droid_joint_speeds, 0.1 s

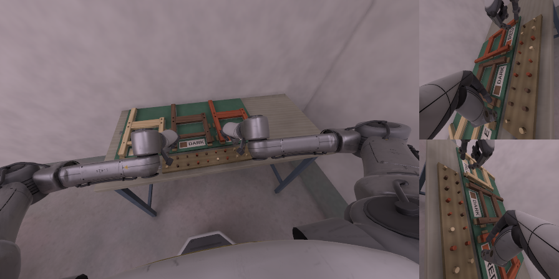R joints 45 63 -71 136 21 -68 46, 540 -190 111, 20 -24 -95, 77 64 0, 9, tips 16 33 134, 17 68 135, 7 47 80, -11 44 72. L joints 49 47 -73 133 20 -82 49, 540 97 112, 20 24 -95, -78 63 0, 10, tips 15 -32 134, 17 -68 135, 7 -47 80, -11 -43 71. Torso joints 756. Base. Camera 132 -14 638, 63 -11 -77, -17 -98 0

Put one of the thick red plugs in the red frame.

[-0.31, -0.05, -0.20, -0.13, -0.36, 0.53, -0.38, 0.91, 0.000, 0.000, 0.000, 0.000, 0.000, 0.000, 0.000, 0.000, 0.000, 0.000, 0.000, 0.000, -0.29, -0.04, -0.26, -0.10, -0.39, 0.42, -0.25, 0.90, 0.000, 0.000, 0.000, 0.000, 0.000, 0.000, 0.000, 0.000, 0.000, 0.000, 0.000, 0.000, 0.001, 0.000, 0.000, 0.00]
